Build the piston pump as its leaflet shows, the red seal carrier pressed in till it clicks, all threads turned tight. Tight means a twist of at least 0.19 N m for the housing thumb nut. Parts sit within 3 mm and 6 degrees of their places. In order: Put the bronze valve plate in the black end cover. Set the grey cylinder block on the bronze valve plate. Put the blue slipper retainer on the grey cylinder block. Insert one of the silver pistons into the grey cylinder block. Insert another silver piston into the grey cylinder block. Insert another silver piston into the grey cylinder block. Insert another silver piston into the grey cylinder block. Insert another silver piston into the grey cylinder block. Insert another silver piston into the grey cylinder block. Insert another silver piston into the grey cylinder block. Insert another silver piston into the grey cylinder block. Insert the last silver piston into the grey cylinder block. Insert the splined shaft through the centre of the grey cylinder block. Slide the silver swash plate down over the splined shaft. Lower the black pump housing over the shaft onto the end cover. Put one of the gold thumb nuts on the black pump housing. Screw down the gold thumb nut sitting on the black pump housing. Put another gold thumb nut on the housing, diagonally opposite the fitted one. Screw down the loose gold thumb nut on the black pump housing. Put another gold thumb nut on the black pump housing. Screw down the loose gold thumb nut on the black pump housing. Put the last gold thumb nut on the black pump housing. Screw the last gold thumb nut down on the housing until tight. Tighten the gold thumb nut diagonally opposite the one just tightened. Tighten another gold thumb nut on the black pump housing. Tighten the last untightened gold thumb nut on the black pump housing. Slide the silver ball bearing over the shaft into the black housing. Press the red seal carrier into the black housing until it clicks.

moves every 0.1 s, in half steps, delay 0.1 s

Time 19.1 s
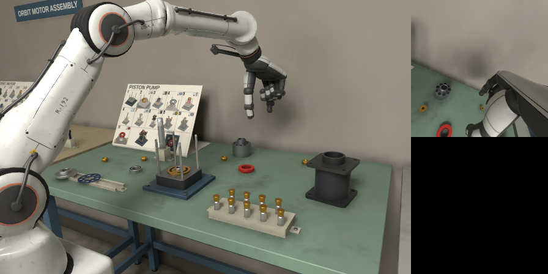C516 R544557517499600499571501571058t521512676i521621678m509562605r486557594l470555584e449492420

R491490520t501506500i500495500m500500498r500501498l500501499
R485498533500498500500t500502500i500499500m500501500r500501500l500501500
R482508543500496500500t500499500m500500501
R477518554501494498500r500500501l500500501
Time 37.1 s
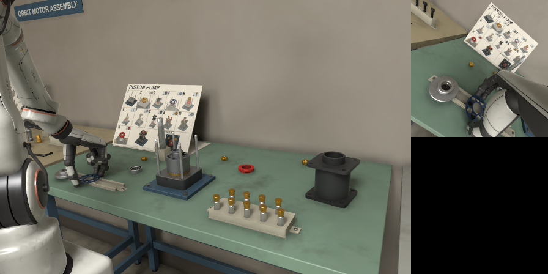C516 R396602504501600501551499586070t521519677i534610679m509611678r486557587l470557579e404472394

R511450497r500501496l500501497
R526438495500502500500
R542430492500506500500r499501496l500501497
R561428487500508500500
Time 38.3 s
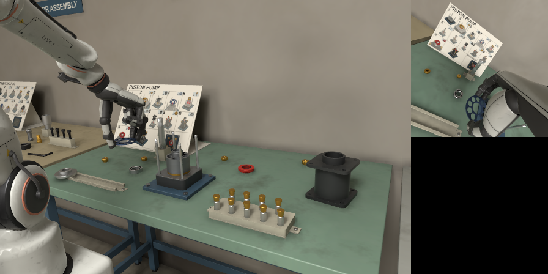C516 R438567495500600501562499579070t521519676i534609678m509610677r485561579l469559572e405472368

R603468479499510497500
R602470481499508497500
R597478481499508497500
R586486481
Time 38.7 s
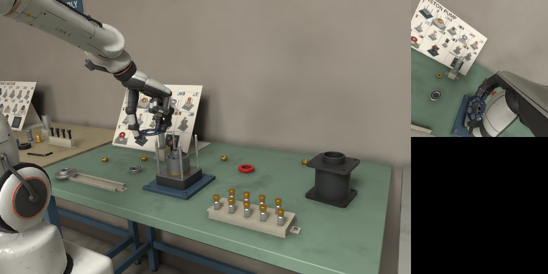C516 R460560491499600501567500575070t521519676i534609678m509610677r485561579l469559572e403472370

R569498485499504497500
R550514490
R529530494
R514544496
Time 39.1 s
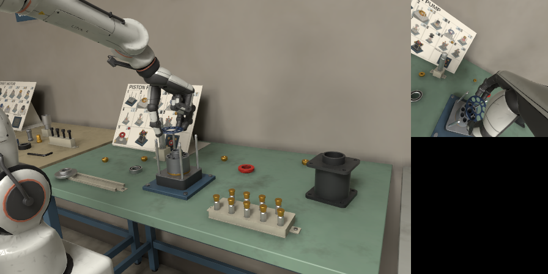C516 R473562488499600500568500573070t521519676i534609678m509610677r485561579l469559572e403472375

R504552498
R499548497501502498500
R498536499t500510499i500494499
R500520500
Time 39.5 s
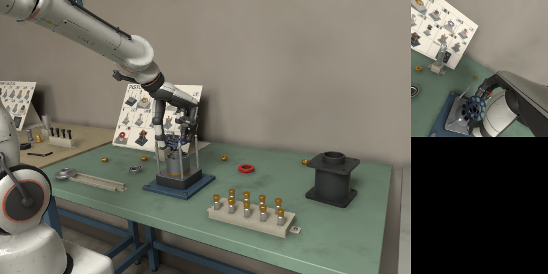C516 R474572488500600500569500572070t521519676i534609678m509610677r485561579l469559572e405471378

R501506498
hold
hold
hold
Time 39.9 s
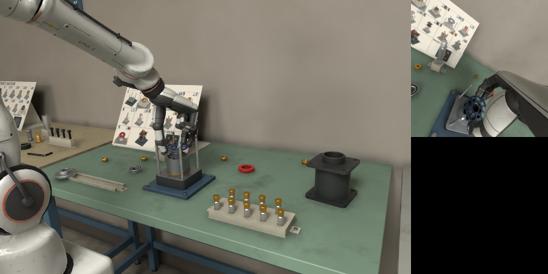C516 R474574488500600501569499572070t521519676i534609678m509611677r485561579l469559572e405471378

hold
hold
R498500499
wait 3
R501500503499500497500
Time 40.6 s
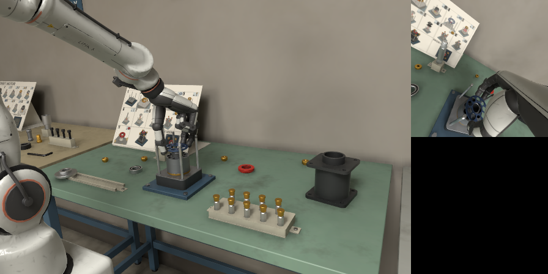C516 R474574488501600500569499572070t521519676i534609678m509611677r485561579l469559572e405471378

R500504507
R501506505499500497500
R502508501
R499510497
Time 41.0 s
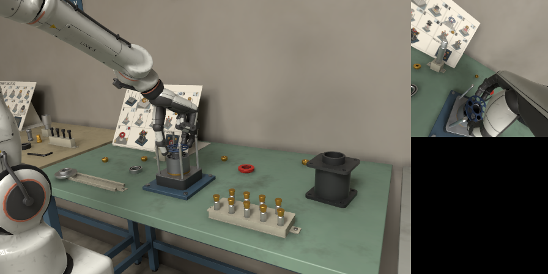C516 R474575489503600500569498572070t521519676i534609678m509611677r485561579l469559572e406471379

R499508497
R500506500
R500506500
Rt502510500
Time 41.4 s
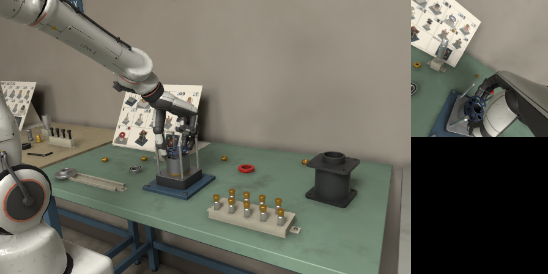C516 R474577489503600500569498572070t520519676i534609678m509611677r485561579l469559572e406471380

hold
hold
R501502498t501505500i499497500m500498500
Rt499500500i500499500m500499500
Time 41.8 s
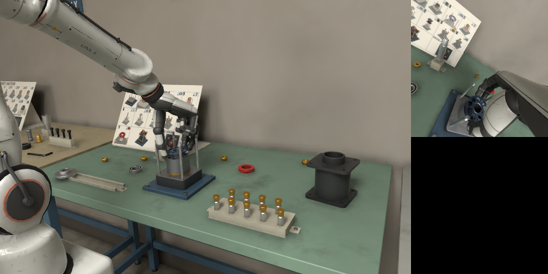C516 R474577489503600500569498572070t521519677i534609678m509611677r485561579l469559572e406471380

Rt499499500i500501500m500501500
Rt500498500i500502500m500502500
Ri500503500m500503500
Rt500497500i500503500m500503500
Rt500495500i500508500m500506500r500498505l501498505
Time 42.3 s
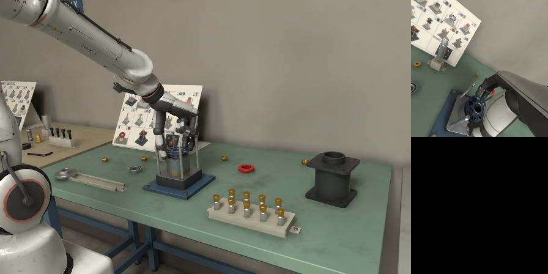C516 R474577489502600500569498572076t520516677i534613678m509614677r485561579l469559572e407471380

Rt500496500l500498504
Rt501498500r500497510l501497508
Rt501500500l500499505
R498490499m500501501r500500505l501500504
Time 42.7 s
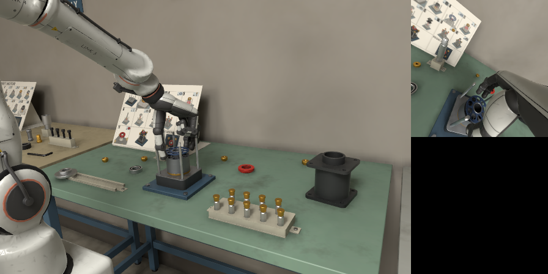C516 R474577489502600500569498572085t521513677i534619678m509619677r486557589l469556580e407471380

R498478499r500500503l501500502
R500462500m500501500r500500503l501500502
R501450498l500500502
R501444498r500499502l500500502
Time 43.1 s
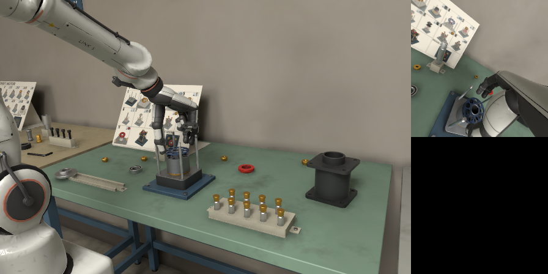C516 R474570489503600500569498572085t521513677i534619678m509620678r486558592l469556583e405471377

R501446498
R503452490r500500501l501499501
R511464477499496502500l501499501
R522478459499490502500
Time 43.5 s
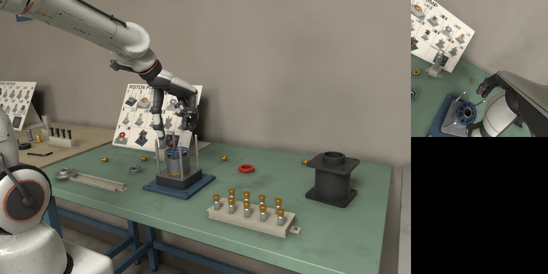C516 R475560486502600500568498573085t521513677i534620678m509620678r486557594l470556584e402472373

R531492444499482502500
R534502434500476500500
R535508433500476500500
R535510437500476500500
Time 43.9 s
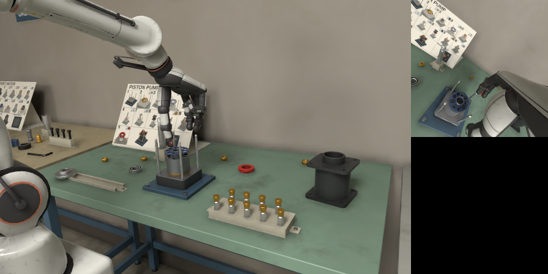C516 R482560473502600501556499583085t521513677i534620678m509620678r486557594l470555585e397473370

R535514437497474501500
R535516433497472501500
R536520431499472502500
R539524426500470500500
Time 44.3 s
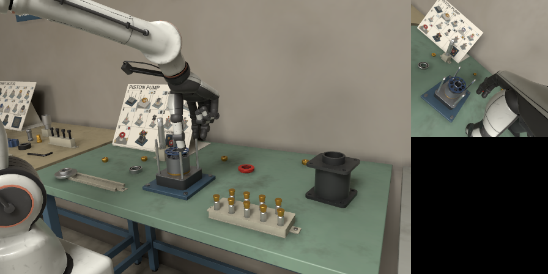C516 R489563459501600501537499593085t521513677i534620678m509620678r486557594l470555585e396472375

R541530422497468501500
R541538422497466501500
R543546423496466502500
R533554436495472501500
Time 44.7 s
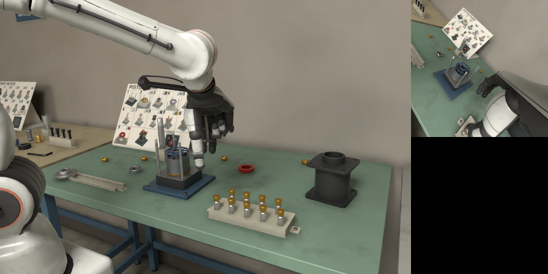C516 R498571443501600502513498599085t521513677i534620678m509620678r486557594l470555585e405471381

R526560448495478501500
R514556469497488501500
R506548485497496501500
R500528496
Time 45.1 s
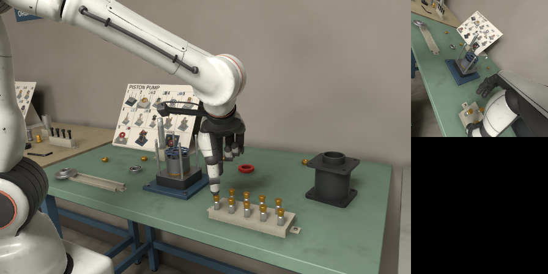C516 R502583435500600501503499600085t521513677i534620678m509620678r486557594l470555585e416472384

R500510500
hold
hold
hold
hold
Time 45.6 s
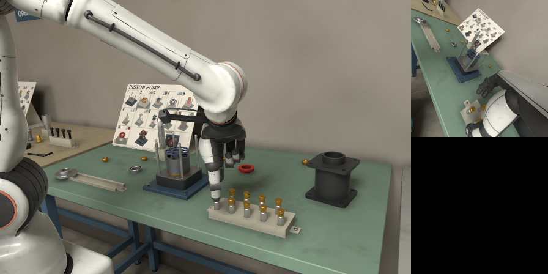C516 R502584435500600500503500600085t521513677i534620678m509620678r486557594l470555585e417472384

R498512499t500505500i500495500m500495500
R498526499t500510500i500490500m500489500
R498530499500498500500t500511500i500488500m500488500
R498526499t500511500i500488500m500488500
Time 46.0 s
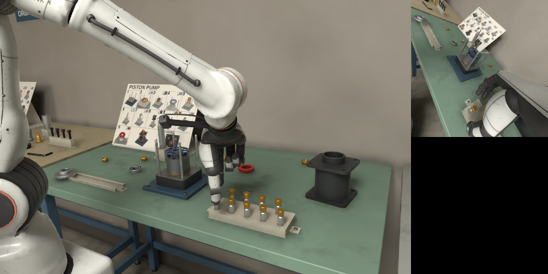C516 R502588435500600500502500600068t521521677i534610678m509610678r486557594l470555585e419472384

R498522499t500510500i500487500m500488500
R498516499t500509500i500487500m500488500
R499508497t500510500i500487500m500488500
Rt500510500i500494500m500495500
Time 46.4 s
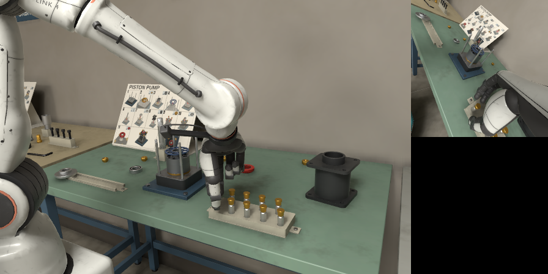C516 R502592434500600500502500600041t521533677i534594678m509595678r486557594l470555585e421472385

Rt500510500i499496500m500495500
Rt500507498i499495499m500495499r500500499l500500499
Rt500502500i500499500m500497500r501500500l501500500
Rt500501500i500498500r500500499
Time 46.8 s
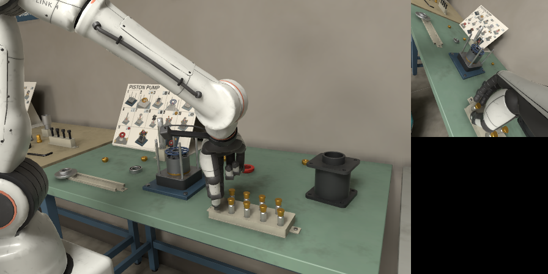C516 R502592434500600500502500600026t522542677i534589678m509589678r486557594l470555584e421472385

Rt500499500i500498500m500499500r500500501l500500501
Rt500504500i500495500m500495500
Rt500504500i500495500
Ri500495500m500496500
Rt500504500i500494500m500495500
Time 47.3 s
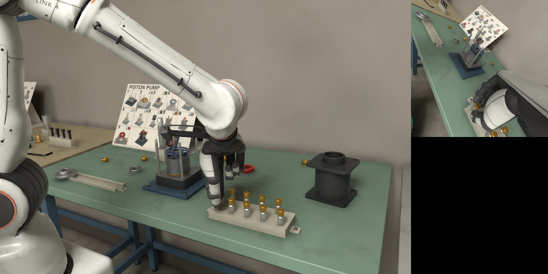C516 R502592434500600500502500600017t522546676i534583678m509585678r486557594l469555585e421472385

Rt500504500i500494500m500495500
Rt500504500i500494500m500495500
Rt499504500i500494500m500495500
Rt500502499i500498499m500499499r500500499
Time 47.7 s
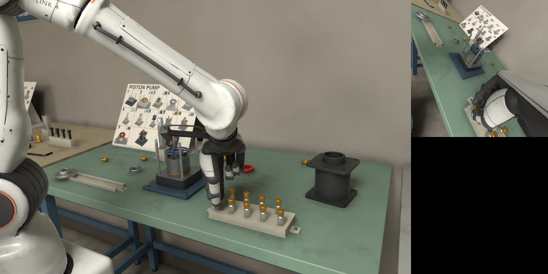C516 R502592434500600500502500600008t522549677i534577679m509580678r486557594l469555585e421472385

Rt500507498i499497498m500498498r500500497l501501498
Rt501511496i498496497m500496497r500500496l501501496
R500498500t501512497i498495498m499495498r500500496
R499488502t501511497i499494498m499494498r500500496l501501496
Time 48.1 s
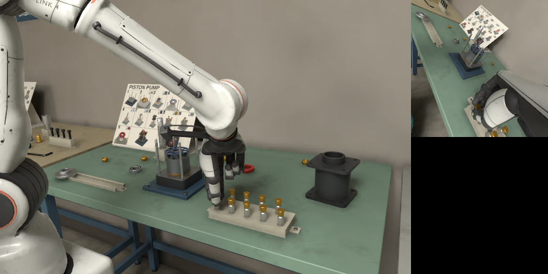C516 R502592434500600500502500600006t522551676i533577678m509580677r486557590l470556582e421472385

R499474502r500500496l501501496
R498462499r500500496
R498454499r500501496l500501497
R495440504500502500500r500501496l500501497
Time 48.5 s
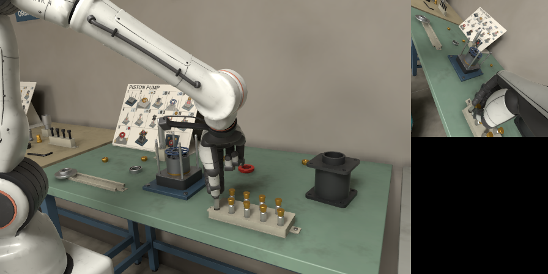C516 R502585434501600500502500600005t522552676i534576678m508579678r486557586l470557577e417472384

R494430510499506502500
R484420523499512502500r499501496l500501497
R472418539500518500500
R463422555500522500500
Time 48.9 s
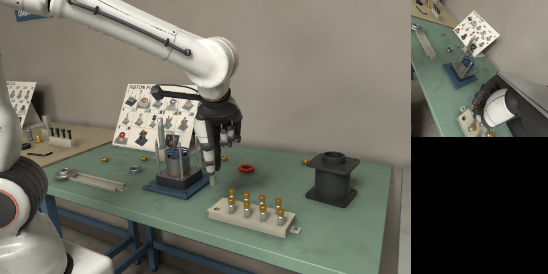C516 R498568440501600500511500599005t522552676i534576677m508579678r486558581l469559574e405471381

R459434562500522500500r500502498l500501499
R454442570502522501500
R450450573502522501500
R448458576503524499500
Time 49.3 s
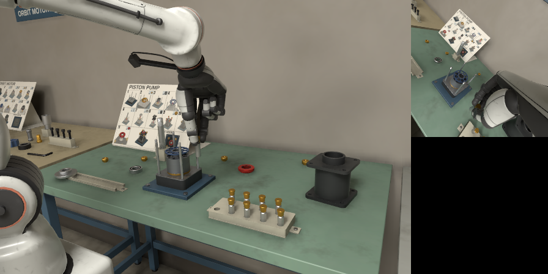C516 R489555455500600499528501596005t522552676i534576677m508579678r486560580l469560573e395472375

R447464578503524499500
R446476580503522499500
R447488578503520499500
R453506568502518501500
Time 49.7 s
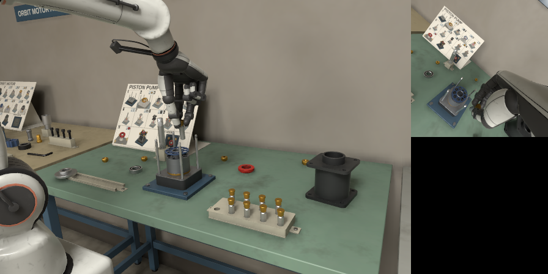C516 R477550472501600499544501590005t522552676i534576677m508579678r486560579l469560573e394473368

R464524553502514501500
R477540535503510499500
R487548518
R494546506502502501500
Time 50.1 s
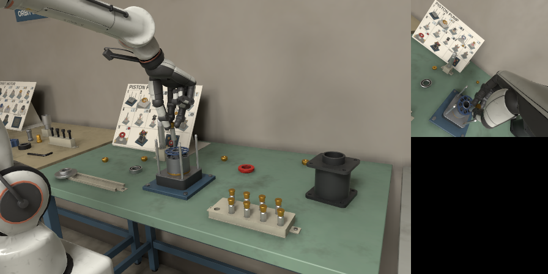C516 R472557481501600499551500586004t522552676i534576677m508579678r486560579l469560573e398473369

R497536501
R501520498
hold
R501500498
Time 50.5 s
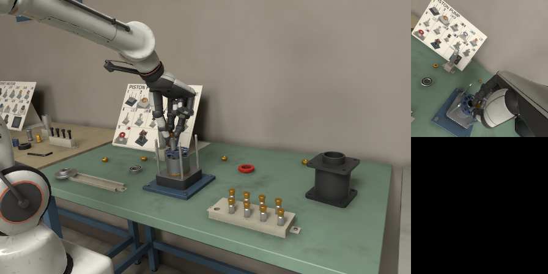C516 R471562481500600499552500586004t522552676i534576677m508579678r486560579l469560573e399472370

hold
hold
hold
R503500502495500501500
R506502506488500505500
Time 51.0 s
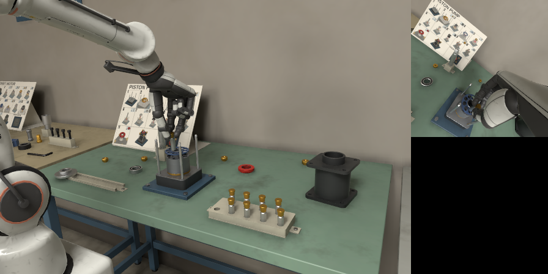C516 R472562481500600498552502586004t522552676i534576677m508579678r486560579l469560573e400472371

R506502506485500505500
R506502506486502504500
R503506502492502502500
R500510500
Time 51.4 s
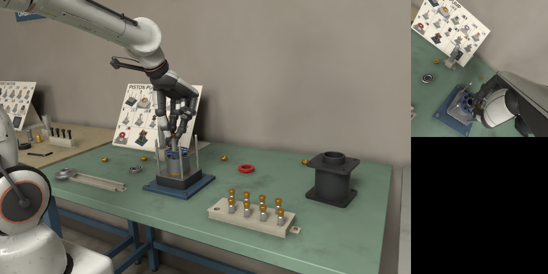C516 R473564482497599489552511585004t522552676i534576677m508579678r486560579l469560573e404471377

R501510498
R501512498
R501514498
R500516500
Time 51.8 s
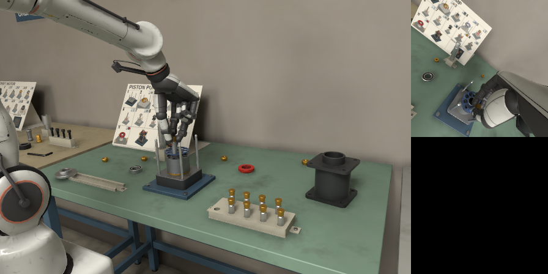C516 R473566482497599489552511585004t522552676i534576677m508579678r486560579l469560573e404471377

R498518499t499510497i498496499m500494497r499501500
R498518499
R501516498
R501516498
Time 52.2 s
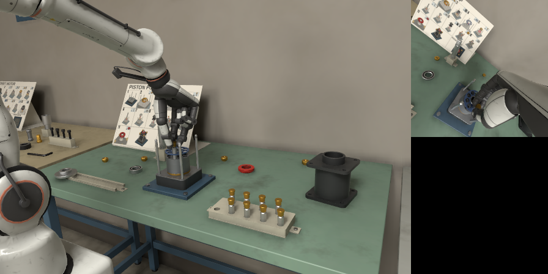C516 R472571482497599489552512585005t521552676i533576678m508579677r485560580l469560573e405471378

R501514498
R500510500
R500504500
hold
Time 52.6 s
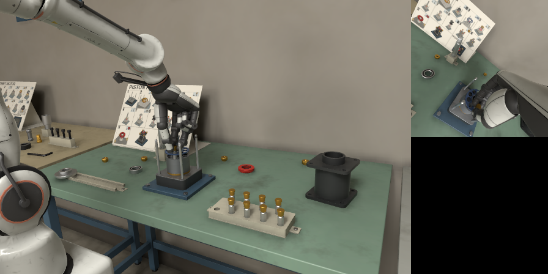C516 R473573482497599489552511585005t521552676i533576678m508579677r485561580l469560573e406471379

hold
R501500498t500505499i500498499m500497499
Rt500499500i500499500m500499500
Ri500501500m500501500
Rt500499500i500502500m500502500
Rt500499500i500503500m500503500
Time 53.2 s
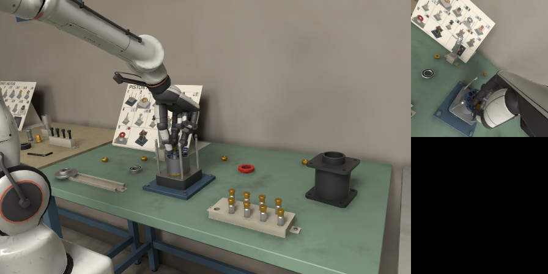C516 R473573482497599489552511585008t521550676i533577678m508580678r485561580l469560573e406471379

Rt500498500i500503500m500503500
Rt500491500i501514501m500509500r500500504l501497503
Rt500492500i500515500r500499506l500499505
Rt500495500i500511500l501497507
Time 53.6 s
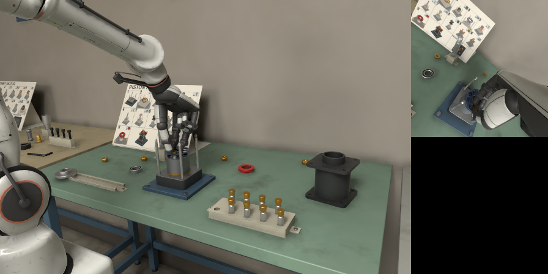C516 R473573482497599489552511585020t521544676i534585678m508587678r485560582l469558574e406471379

Rt500501500i500503500r501496506l500499503
R499490497t500501500i500498500m501500500r500498505l500500502
R499476497t500501500r500499506l501500502
R503462495
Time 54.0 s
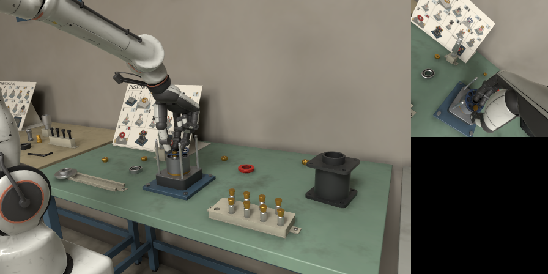C516 R473572482497599489552511585027t521543676i534591678m509591678r486557589l469557579e405471378

R510454487r500500503l501500502
R524456468502504501500r500500502l500500502
R540466444503510499500l500500502
R551482426504514498500l500499502
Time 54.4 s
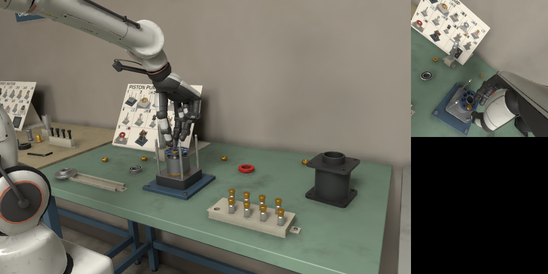C516 R476563477497599490554510584027t521543676i534591678m509591678r486557593l469557582e401472374

R559498416504516498500
R563508412504516498500l501499501
R563516412504516498500l501499501
R562522411504518498500
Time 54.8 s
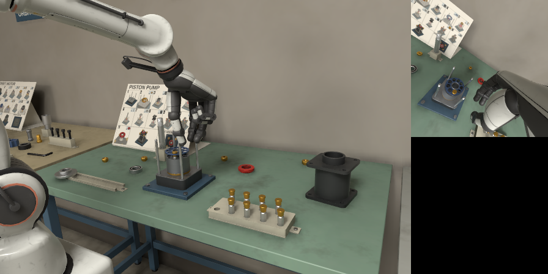C516 R489563459497600495564506577027t521543676i534591678m509591678r486557594l469556584e394473372

R562528414502518497500
R561534416503518495500
R558540418503516495500
R552548424500514496500
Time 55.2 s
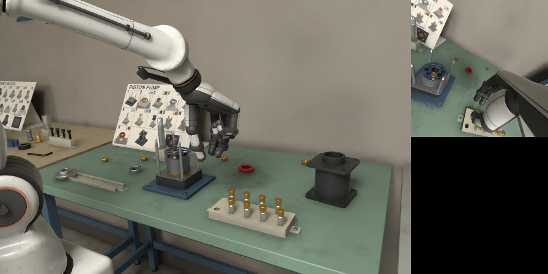C516 R502569441498600500573501568027t521543676i534591678m509591678r486557594l470555585e393473376

R542556441499512497500
R529558459499508497500
R515552479499504497500
R505538491
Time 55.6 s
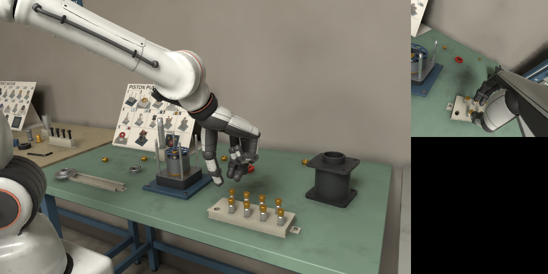C516 R510580430499600502578500563027t521543676i534590678m509590678r486557594l470555585e399472380

R501520498
R500504500
hold
hold
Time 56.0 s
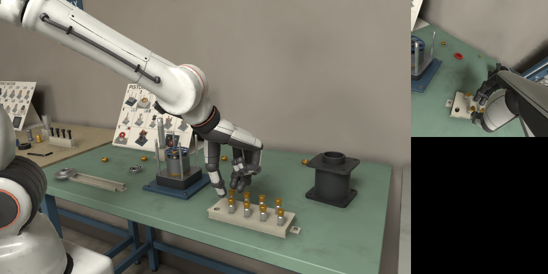C516 R511584429500600501578499563027t521543676i534590678m509590678r486557594l470555585e401472380

hold
R500514500498500499500
R499526502
R497530501
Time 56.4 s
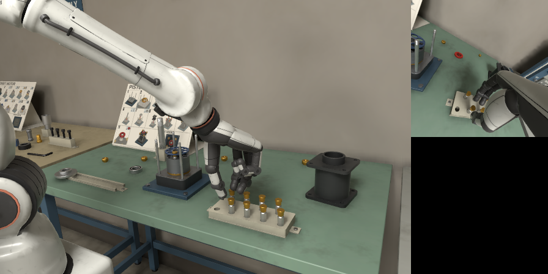C516 R511587429500600500578500563027t521543676i534590678m509590678r486557594l470555585e402471380

R498524499
R497520501
R499516502
R500510500498500499500
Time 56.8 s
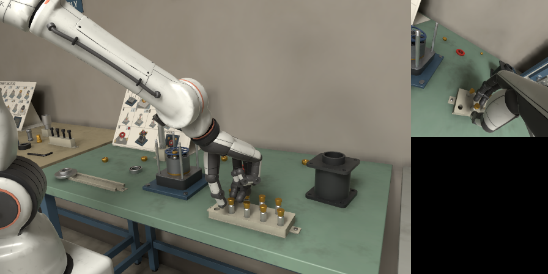C516 R510592430500600500578500563026t521543676i534590678m509590678r486557594l470555585e405471381

hold
hold
hold
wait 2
R499498502
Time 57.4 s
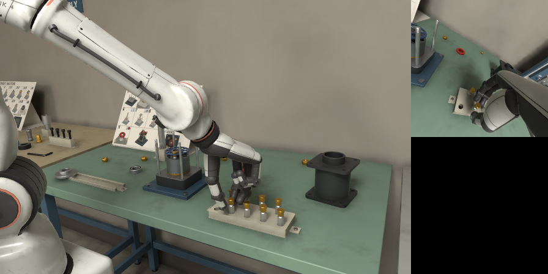C516 R510593429501600499578500563026t521543676i534590678m509590678r486557594l470555585e405471381

hold
R499500502
hold
hold
